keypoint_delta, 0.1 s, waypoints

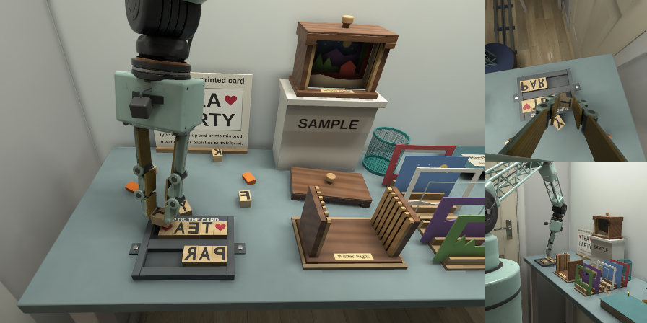R -139 389 371, -8 96 -25, -96 0 28, 33. Camera 471, 3 60 80, 100 -5 0

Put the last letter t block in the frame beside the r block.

R529497463452499498493500534
